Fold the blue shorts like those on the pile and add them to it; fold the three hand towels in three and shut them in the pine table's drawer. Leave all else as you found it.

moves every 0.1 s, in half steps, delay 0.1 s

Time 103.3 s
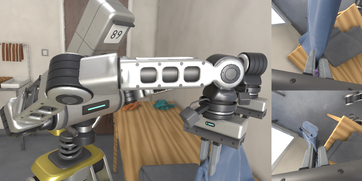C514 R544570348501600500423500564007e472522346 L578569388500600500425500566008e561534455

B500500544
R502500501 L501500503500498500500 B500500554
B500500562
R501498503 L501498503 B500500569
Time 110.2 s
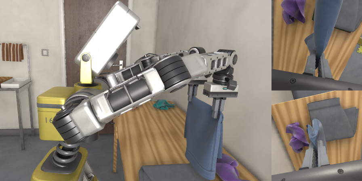C514 R580569428500600501402500478007e525523381 L568569479500600500402500479008e519533529

R502498494500480500500 L467498488499478502500
R502498494500480500500 L466500486499480502500e489490510
R503500492500480500500 L467500481500480500500
R501500491500480500500 L467498477500480500500
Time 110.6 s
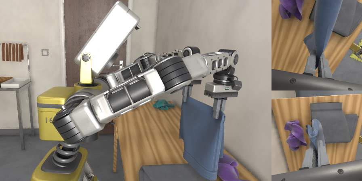C514 R580569427500600500407500464007e525524380 L561569476500600500407500464008e517532531

R501500491500480500500 L468500472500480500500
R501498491500480500500 L469500471500480500500
R501498491500480500500 L469498471499480502500
R501500491500478500500 L471498472499478502500
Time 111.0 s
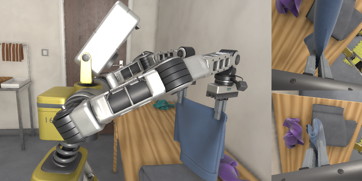C514 R580569425500600500413500450007e525524379 L554569470500600500413500450008e517530530

R501500491500478500500 L471500472500478500500
R501500491500480500500 L468500472500480500500
R501498491500480500500 L468498472500480500500
R502498489498480499500 L472498470500480500500e498482485
